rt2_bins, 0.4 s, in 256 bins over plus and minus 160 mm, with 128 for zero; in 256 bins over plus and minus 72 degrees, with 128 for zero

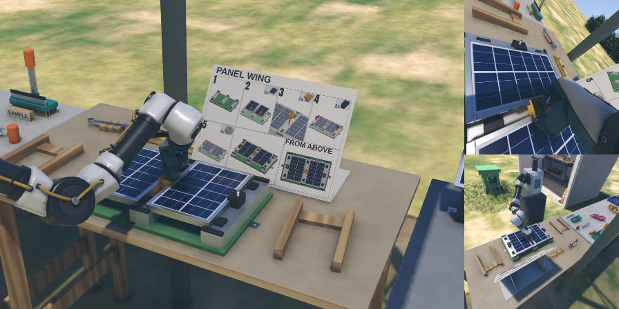R 552 -400 72, -1 0 -100, 70 71 0, 3, tips 17 33 106, 18 59 108, 6 43 74, -10 40 65, -21 39 59. Base. Camera -528 -1087 811, 80 38 -47, 44 -90 2

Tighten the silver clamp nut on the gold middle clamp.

0 126 128 127 128 128 60 255 128 132 127 128 125 127 128 128 125 128 128 126 129 129 126 128 128 128
